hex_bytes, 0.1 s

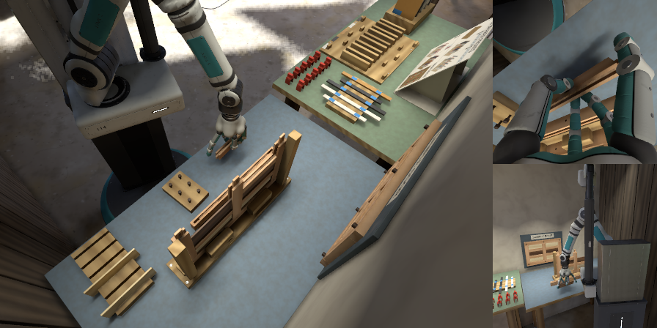R -17 864 634, 1 100 0, 80 0 -61, 17, tips 0 -17 147, 89 -29 145, 9 13 147, -9 13 147, -89 -29 145. Base. Camera 934, 4 85 53, 100 -5 0

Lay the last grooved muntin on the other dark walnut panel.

7C584078A8027FE80EFCC8008008008008008008037F28007F27FE803800800800800800800
